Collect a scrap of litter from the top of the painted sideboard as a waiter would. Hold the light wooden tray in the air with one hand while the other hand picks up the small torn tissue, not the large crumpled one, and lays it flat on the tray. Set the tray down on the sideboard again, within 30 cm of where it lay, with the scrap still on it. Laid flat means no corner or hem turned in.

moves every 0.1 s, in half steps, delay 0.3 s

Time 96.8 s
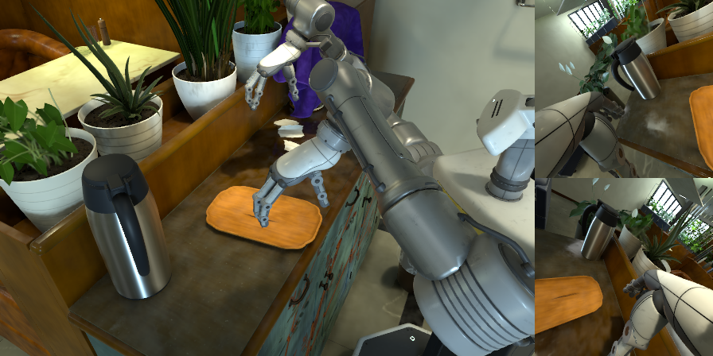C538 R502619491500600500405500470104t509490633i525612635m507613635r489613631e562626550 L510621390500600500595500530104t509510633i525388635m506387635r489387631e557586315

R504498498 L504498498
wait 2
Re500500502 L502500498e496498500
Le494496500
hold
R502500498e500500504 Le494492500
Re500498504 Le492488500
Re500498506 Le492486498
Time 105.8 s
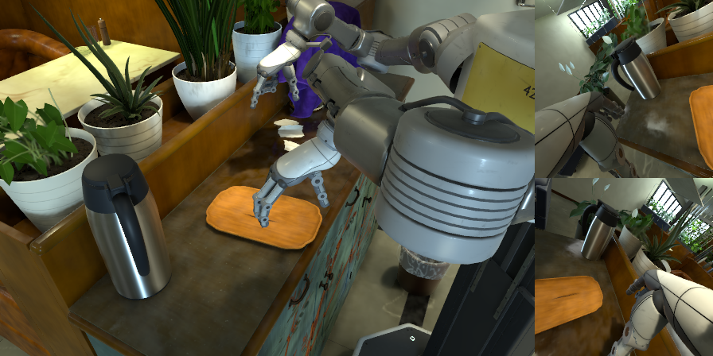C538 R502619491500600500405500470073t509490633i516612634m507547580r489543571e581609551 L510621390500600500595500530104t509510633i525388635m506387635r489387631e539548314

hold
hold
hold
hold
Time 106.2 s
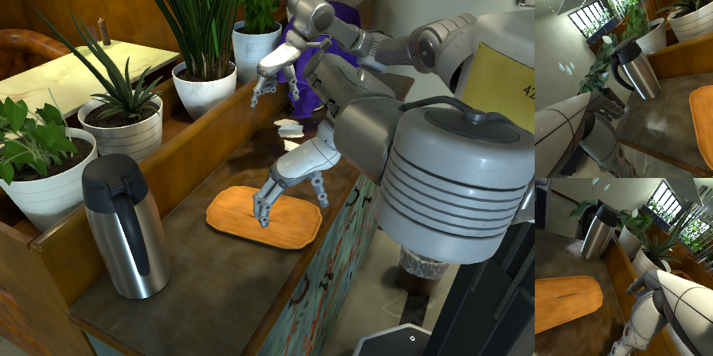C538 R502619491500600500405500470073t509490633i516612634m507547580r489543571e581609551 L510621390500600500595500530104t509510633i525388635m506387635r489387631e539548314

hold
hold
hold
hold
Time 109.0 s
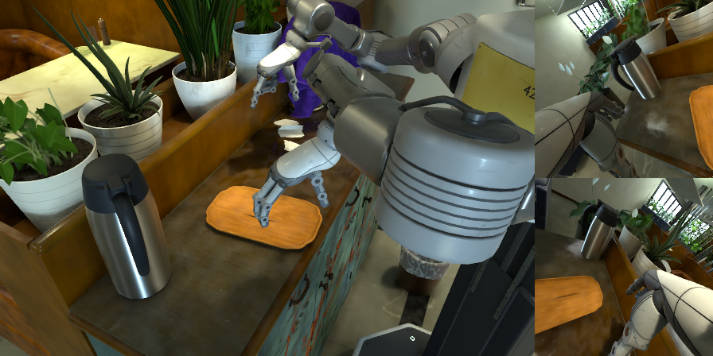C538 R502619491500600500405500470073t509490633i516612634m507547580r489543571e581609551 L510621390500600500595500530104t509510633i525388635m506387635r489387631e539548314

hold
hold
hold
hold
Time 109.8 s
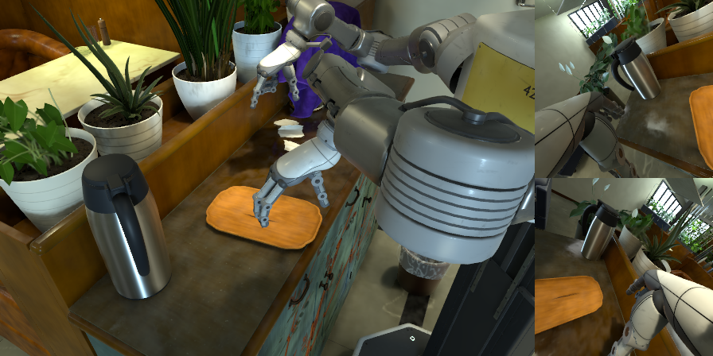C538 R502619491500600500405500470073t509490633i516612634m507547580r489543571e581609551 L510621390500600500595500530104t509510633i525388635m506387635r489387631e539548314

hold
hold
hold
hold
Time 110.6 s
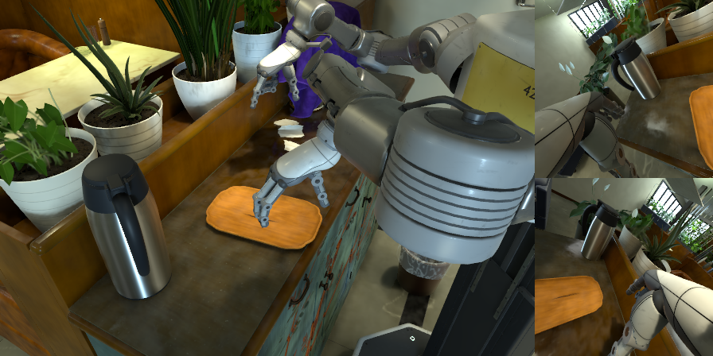C538 R502619491500600500405500470073t509490633i516612634m507547580r489543571e581609551 L510621390500600500595500530104t509510633i525388635m506387635r489387631e539548314

hold
hold
hold
hold
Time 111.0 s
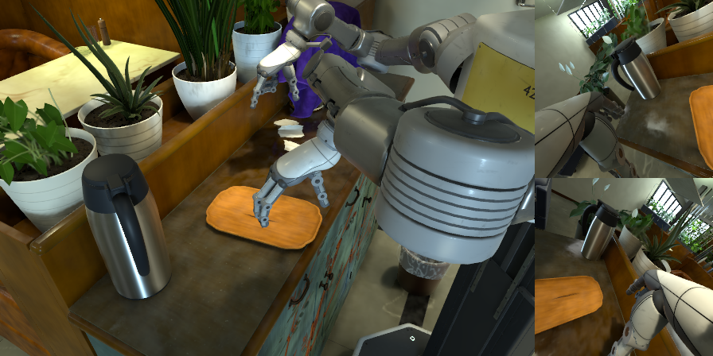C538 R502619491500600500405500470073t509490633i516612634m507547580r489543571e581609551 L510621390500600500595500530104t509510633i525388635m506387635r489387631e539548314

hold
hold
hold
hold
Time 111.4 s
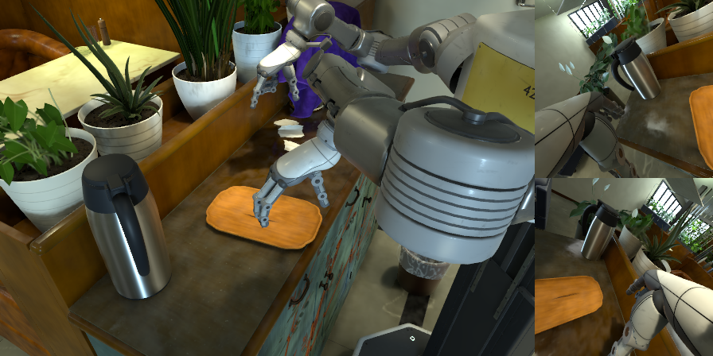C538 R502619491500600500405500470073t509490633i516612634m507547580r489543571e581609551 L510621390500600500595500530104t509510633i525388635m506387635r489387631e539548314

hold
hold
hold
hold
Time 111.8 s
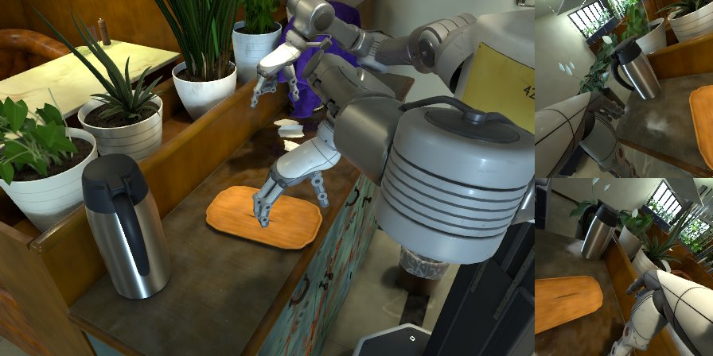C538 R502619491500600500405500470073t509490633i516612634m507547580r489543571e581609551 L510621390500600500595500530104t509510633i525388635m506387635r489387631e539548314

hold
hold
hold
hold
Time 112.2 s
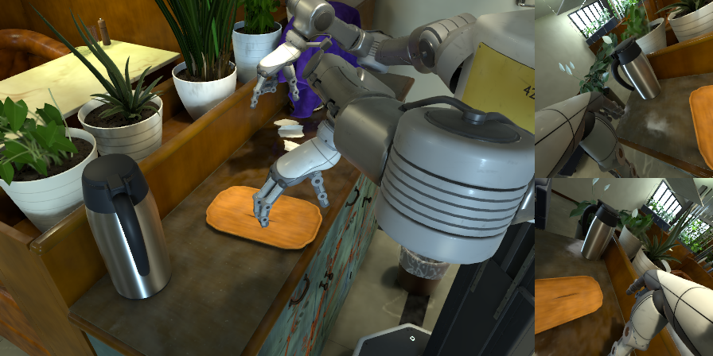C538 R502619491500600500405500470073t509490633i516612634m507547580r489543571e581609551 L510621390500600500595500530104t509510633i525388635m506387635r489387631e539548314

hold
hold
hold
hold
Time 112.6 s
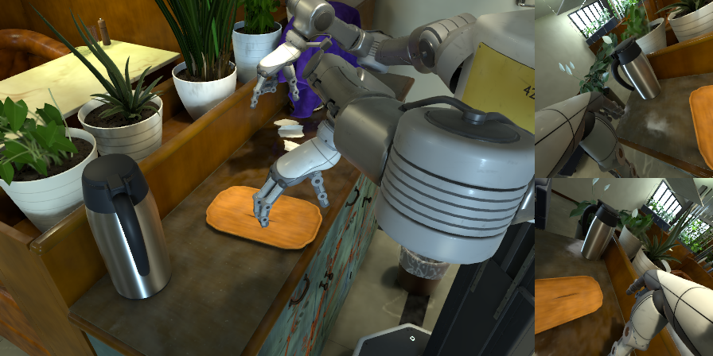C538 R502619491500600500405500470073t509490633i516612634m507547580r489543571e581609551 L510621390500600500595500530104t509510633i525388635m506387635r489387631e539548314

hold
hold
hold
hold
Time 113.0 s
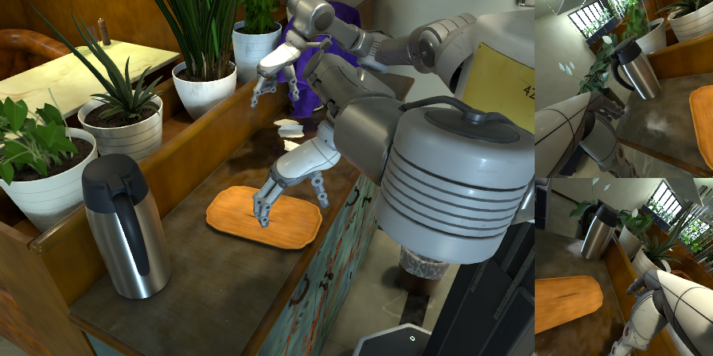C538 R502619491500600500405500470073t509490633i516612634m507547580r489543571e581609551 L510621390500600500595500530104t509510633i525388635m506387635r489387631e539548314

hold
hold
hold
hold
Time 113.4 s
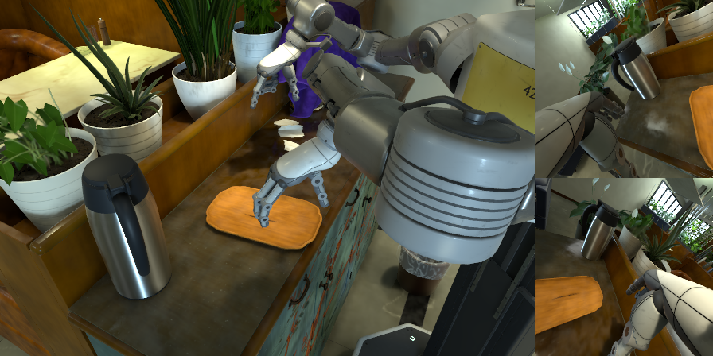C538 R502619491500600500405500470073t509490633i516612634m507547580r489543571e581609551 L510621390500600500595500530104t509510633i525388635m506387635r489387631e539548314

hold
hold
hold
hold
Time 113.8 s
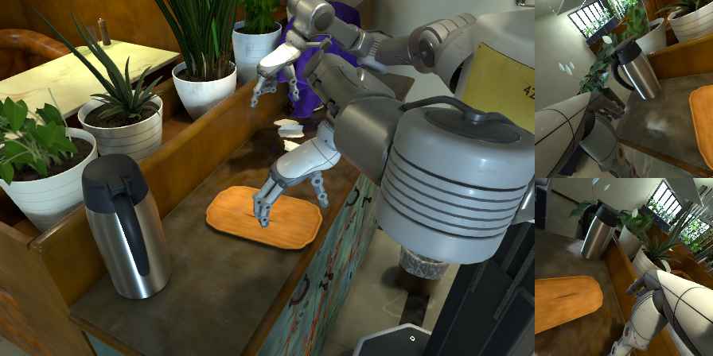C538 R502619491500600500405500470073t509490633i516612634m507547580r489543571e581609551 L510621390500600500595500530104t509510633i525388635m506387635r489387631e539548314

hold
hold
hold
hold
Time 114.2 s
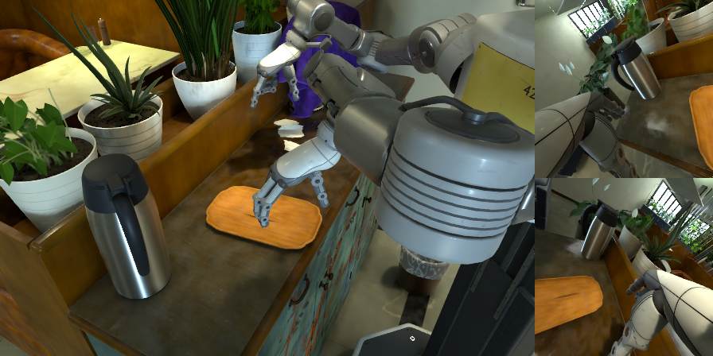C538 R502619491500600500405500470073t509490633i516612634m507547580r489543571e581609551 L510621390500600500595500530104t509510633i525388635m506387635r489387631e539548314

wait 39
R508506496494504496500t501504501i500492502 L506508508500504498500t500498501i500502501m500502500r500502500
R512514495487508489500t501508501i500489502 L511518519500510498500t501494501i500506501m500506500r500506500
R518520495479512483500t502510501i500487501 L513526527500514496500t501491500i500509500m500509500r500509500
R520524493473516481500t502510500i500489500 L514528531500514496500t502490500i500508499m500511500r500510500
R523524489473518479500t502509500i500490500 L516534537500516494500t502490500m500511500r500510500
R523524487473518477500t502509500i500490500 L518540541500520494500t502490500i500505499m500511500r500511500
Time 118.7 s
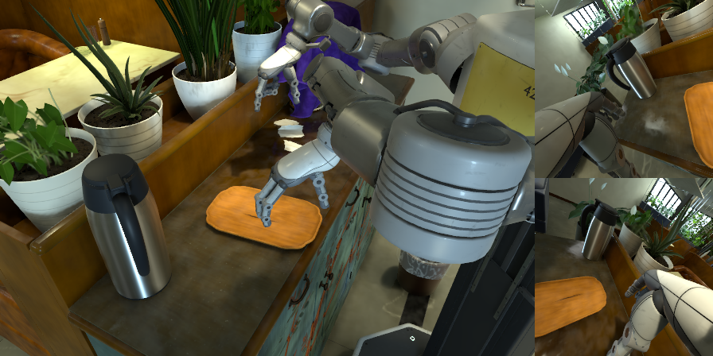C538 R504621490507599491403504474060t510498634i516601636m507547580r489543571e583612550 L512625393502600500597498525093t510504634i525395637m506393635r489393631e537550316

R521522489473516477500t502510500i500490500 L518544543502522494500t502490500i500507500m500510500r500511500
R521520489473516477500t502510500i500490500 L520544543502522494500t502490500i500510500m500510500r500511500
R521518489473518479500t502509500i500496500e515534481 L520544545500522492500t502489500i500510500m500511500r500511500
R521516489473518477500t500498500i500498500 L522544545500522492500t501491500i500511500m500505500r500505500
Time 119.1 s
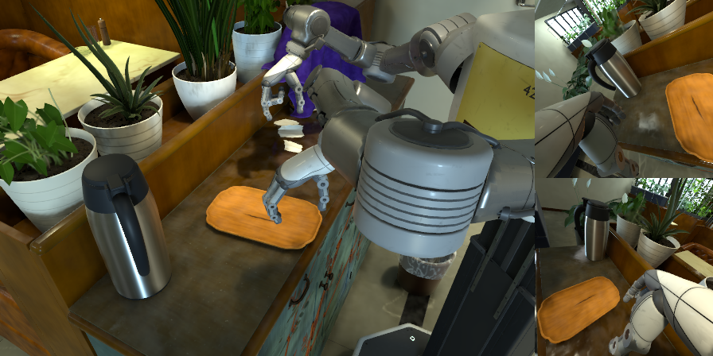C538 R509627487520593470402516485041t512510634i516587636m507547580r489543571e586618547 L515633402507600499599494511070t512491634i525403635m506407635r489407631e535555322

R521514489473518477500t500509499i501488498m500500499r500500499 L519544547500522492500t500498500i500505500m500505500r500505500
R519514489473518477500t500498500i500498500m500501500r501500500 L520544545500522494500t500498500i500505500m500503500
R517512489475518477500t500502500m500500501r500500501 L520546545502522494500t500498500i500502500m500501500
R517510489475518477500t500502500m500500501r500500501 L520546545502520494500t501484497i500509499m500504499
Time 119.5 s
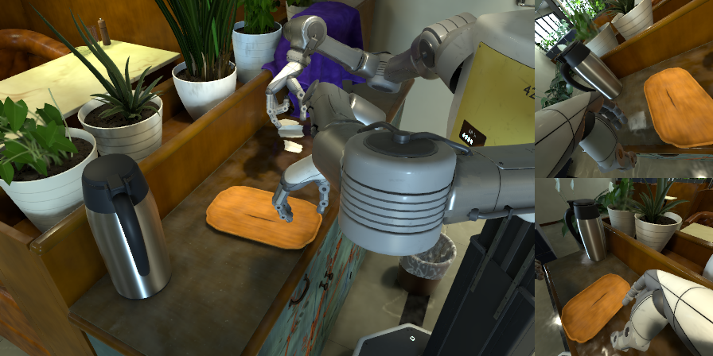C538 R513630484529581449405530492032t513516634i517580635m507547580r489543571e590624544 L519643412512599497599488495048t513481634i525416635m506416635r489416631e532562329

R517510489475518477500 L520546545502520494500t500499500i500502500m500501500
R517510491475518477500 L520546545500520494500t500493499i500505499m500504499
R515508491475518477500 L518546543500518494500t499507501i500497500m500499500
R512506493475518475500 L518548539502516494500t499505501i500498501
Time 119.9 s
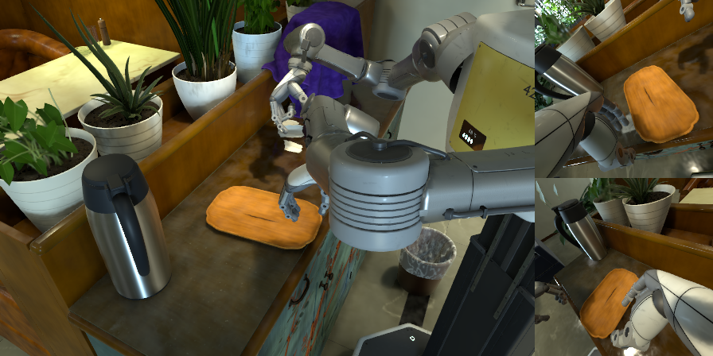C538 R516632482534564431410545498028t514520634i516581636m507547581r489543572e594629541 L522653421517598495597483480035t515472633i525422635m506420635r489418631e531570336

R510506493475518475500 L516548533502514494500i500497501m500498501
R510504493475518477500e513526477 L514546529502512496500
R510504495475518477500 L513546523
R508504496475518475500 L511546519
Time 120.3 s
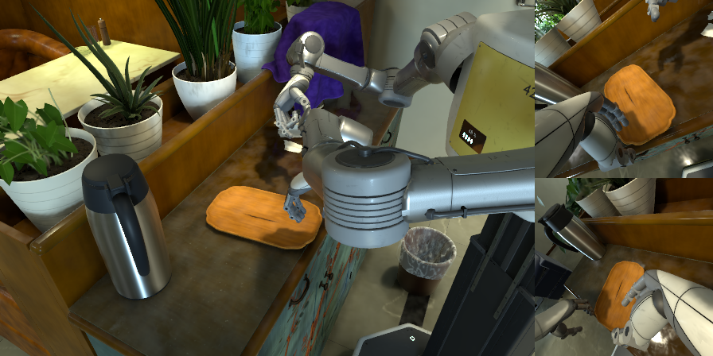C538 R518633480533544417420560500027t514521634i516581636m507547581r489543572e598633537 L526663430521598493592478469043t514479634i525419636m506420635r489418631e531577344

R508504496475516475500 L509540517
R508502496477516475500 L507534512e505530516
R506502498479516475500 L506526508500502502500e505528512
R504502498479516477500 L506520506e505524512
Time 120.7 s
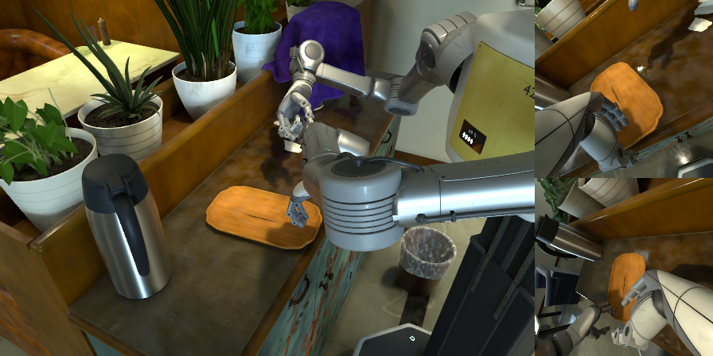C538 R519633478528523407431573497027t514521634i516581636m507547581r489543572e602638533 L528673434521597492591477466044t514479634i525419636m506419636r489418631e532584349

R502500498483514481500 L504512502e504514508
R502500500489510487500 Le500500506
R504500500494504494500
L504498500
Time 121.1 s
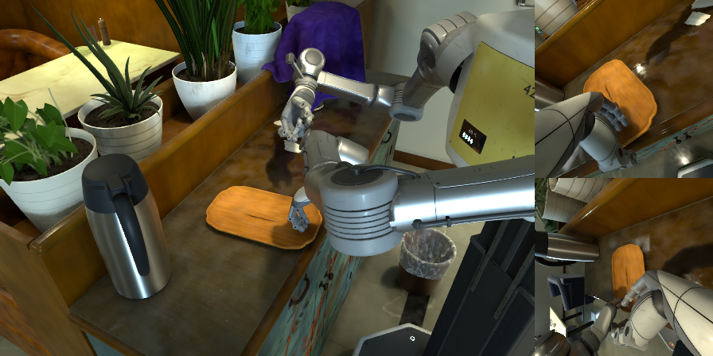C538 R519633478519505402444582493027t514521634i516581636m507547581r489543572e606641530 L528678436521597492591478465044t514479634i525419636m506419636r489418631e532588351

R502498498500500500500
R502498498
hold
hold
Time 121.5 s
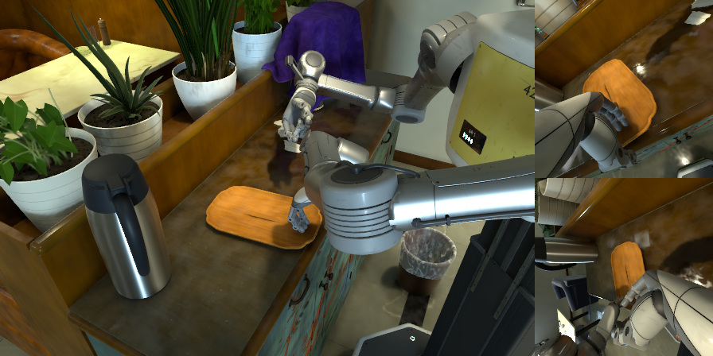C538 R519633478517501402446584491027t514521634i516581636m507547581r489543572e606641529 L528678436521598492591478465044t514479634i525419636m506419636r489418631e532588351

R504496498 L504496498
R506494496 L504496496
hold
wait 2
L504500498
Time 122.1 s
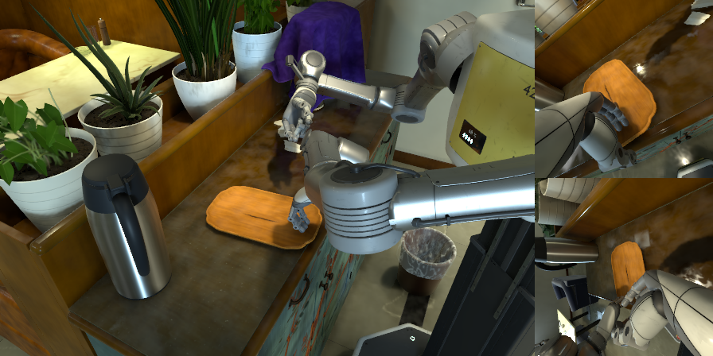C538 R519633478517501402446584492027t514521634i516581636m507547581r489543572e606641529 L528677436521598492591478465044t514479634i525419636m506419636r489418631e532588351

L506504498
L508508498
L506510498
L504510498
L502498498
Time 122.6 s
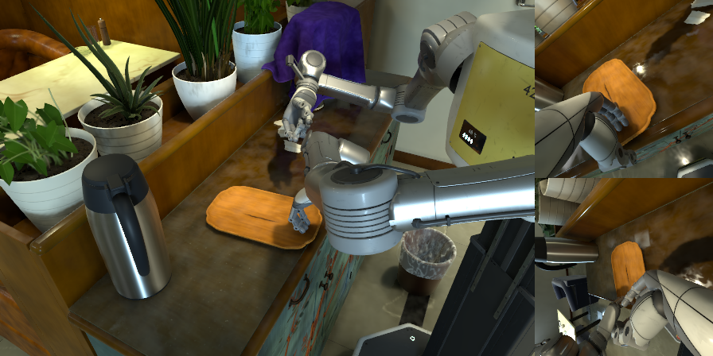C538 R519633478517501402446584492027t514521634i516581636m507547581r489543572e606641529 L529679436521598492591478465044t514479634i525419636m506419636r489418631e532588351

hold
hold
hold
hold
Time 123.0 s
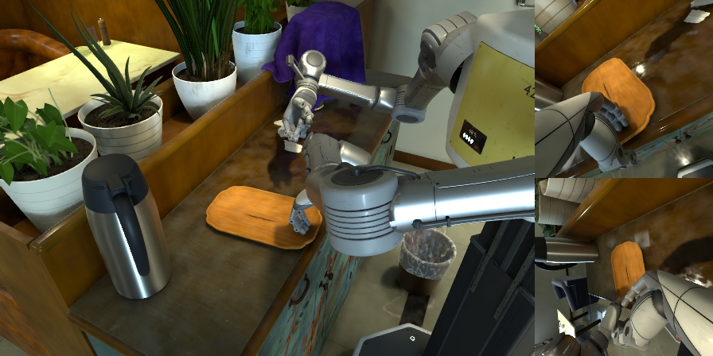C538 R519633478517501402446584492027t514521634i516581636m507547581r489543572e606641529 L529679436520598492591478465043t514479634i525419635m506419635r489418631e532589351

hold
L506498498
L520496493500498498500
L537494486
L553494479
L566496474
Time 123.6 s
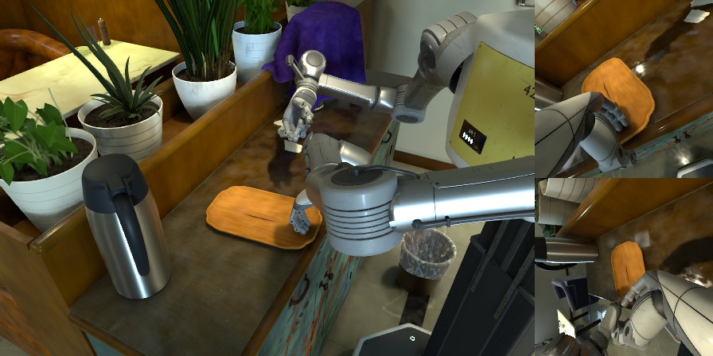C538 R519633478517501402446584492027t514521634i516581636m507547581r489543572e606641529 L530679435521597492591478466044t514479634i525419635m506419636r489418631e532589351

L574500468m500504499
L574500466
L564502471m500505499
L547502479m500505500
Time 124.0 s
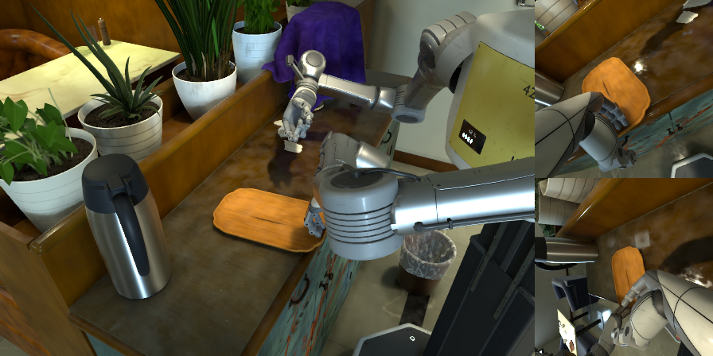C538 R519633478517501402446584491027t514521634i516581636m507547581r489543572e606641529 L542678431521598493591478466045t514479634i525419636m507416636r489418631e532588348

L527502487
Lm500504500
hold
L504500498
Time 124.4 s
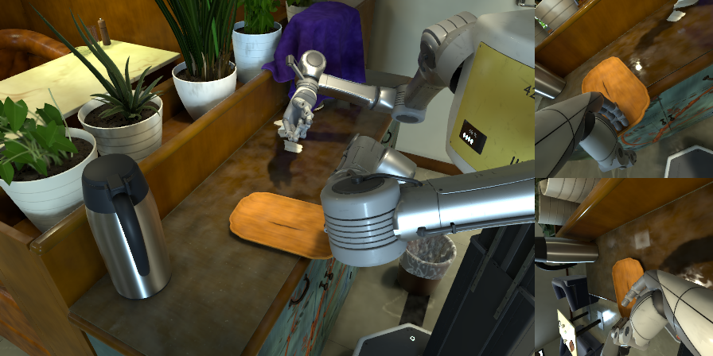C538 R519633478517501402446584492027t514521634i516581636m507547581r489543572e606641529 L551678426521598493591478466044t514479634i525419636m507420635r489418631e533589347

Lt500498500i500502500m500503500r500502500
R504498500494504494500 L502494500t500496500m500501500r500503500
R502500500489510487500 L498486500t501487498i500507499m500503500r500503500
R502502502483514479500 L498474500t502478495i499512498m500506499
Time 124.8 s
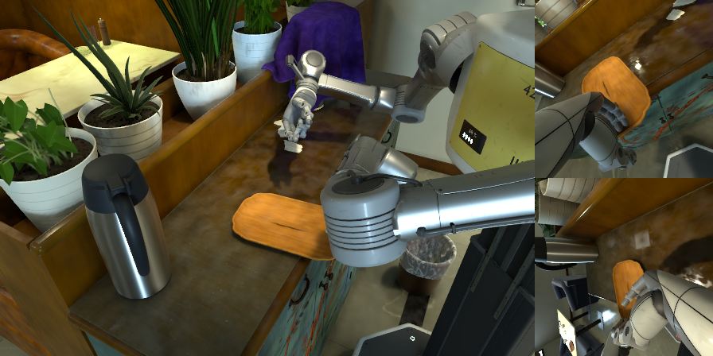C538 R519633478517501402446584492027t514521634i516581636m507547581r489543572e606641529 L551678426521597492591477466043t514479634i525419636m507421635r489419631e533589347

R502500504479516475500 L500466498500498498500t500502500i500501500m500500501
R500502506477518473500 L507466490497488490500i500496501m500498501
R498502506475518473500 L513472483493478480500e501502482
R498502506475518473500 L515476479493472474500m500499500e503510476
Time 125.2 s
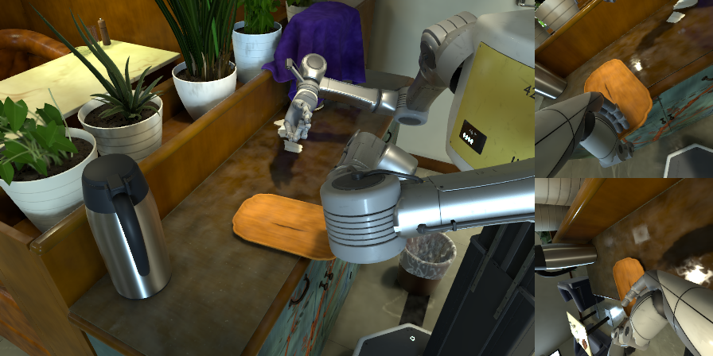C538 R518633479508488401457589486027t514521634i516581636m507547581r489543572e609643527 L551673426522597492591477466020t516464632i524429634m507426635r489422631e532586346

R496502508477516473500 L517480477494472472500
R495502510477516473500 L517482479494472470500
R495504512477518473500 L517484481496472470500
R495504512477518473500 L517486481496472472500
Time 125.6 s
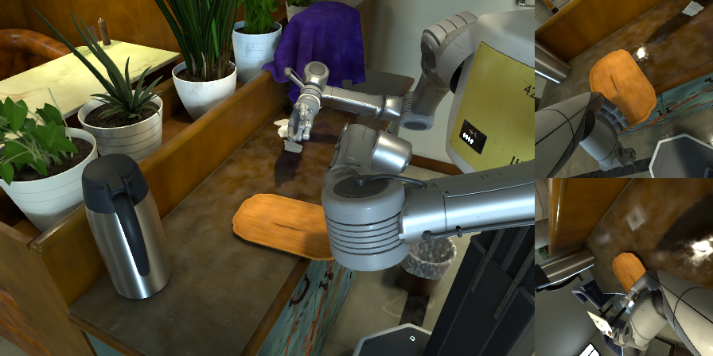C538 R517633481491471405472593475027t514521634i516581636m507547581r489543572e612645524 L554668422539592493590460484037t514476634i524423636m507423636r489422631e532587342

R493504512477516473500 L519490481496474472500
R493506514477516473500 L519490483498474470500
R491506516479516473500 L517492483498472470500
R491506516480516471500 L517494483498474470500
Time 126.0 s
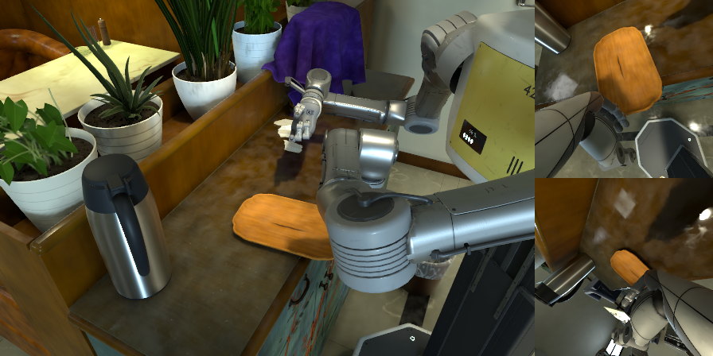C538 R514633484473460413487591462027t514521634i516581636m507547581r489543572e616647521 L558665419558581500581442503038t514476634i524423636m507423636r489422631e534590336

R491506516478518471500 L517494483498474470500
R491508516478518471500 L517494485498474470500
R491508518477516473500 L517496483496474470500
R489510519477516473500 L517496485496474470500
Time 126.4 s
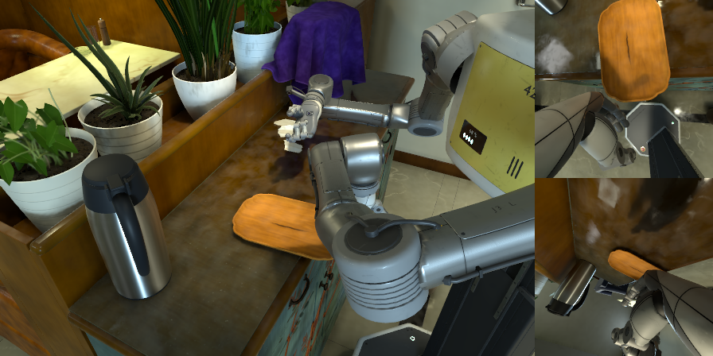C538 R511635488454454424500586448027t514521634i516581636m507547581r489543572e618648519 L562663416573567512565426519038t514476634i524423636m507423636r489422631e536596329

R489510519478516471500 L517498485496474470500
R489510519480516471500 L515498485498474470500
R489510519480516471500 L517498485498476468500
R487512519478516471500 L517500485496476468500
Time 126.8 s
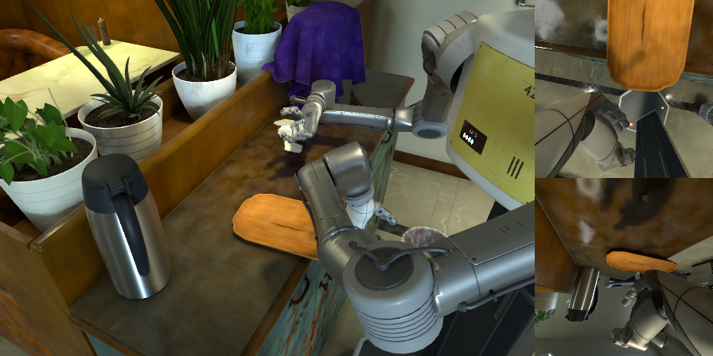C538 R507637493436454438510575434027t514521634i516581636m507547581r489543572e620648517 L565662414582551525542415532038t514476634i524423636m507423636r489422631e540602323

R487512519478516471500 L517500487496476468500
R487512519480516471500 L515500487496476468500
R489512519480516471500e502502498 L513500487496478468500
R487512519478516471500 L515502487496478468500
